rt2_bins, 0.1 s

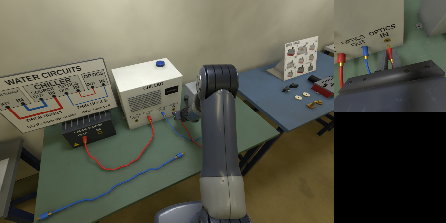R 669 11 74, 69 22 -69, 30 -95 0, 14. Base. Camera 22 144 772, 69 -8 -72, -11 -99 0

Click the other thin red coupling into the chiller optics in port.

0 130 128 128 128 128 128 254 128 128 128
